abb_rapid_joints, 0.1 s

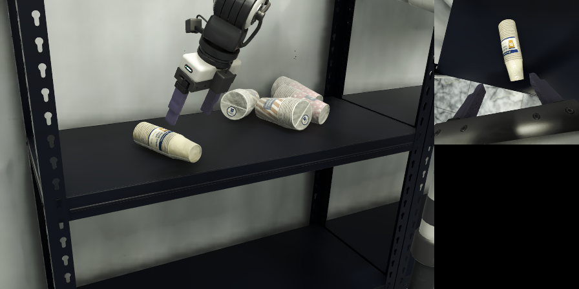R joints -10 102 -99 123 -110 83 112, 471 426 730, 40 20 -90, 40 -92 -3, 84. Torso joints 465. Camera -269 739 985, 83 -42 -37, -44 -90 2
MoveAbsJ [-9.5,101.9,-99.2,122.6,-110.4,83.5,112.1], vmax, fine, tool0;
g_MoveTo 84.0;
Set_torso [465.1];

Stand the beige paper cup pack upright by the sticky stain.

MoveAbsJ [-5.7,101.0,-101.0,118.7,-110.6,80.9,106.1], vmax, fine, tool0;
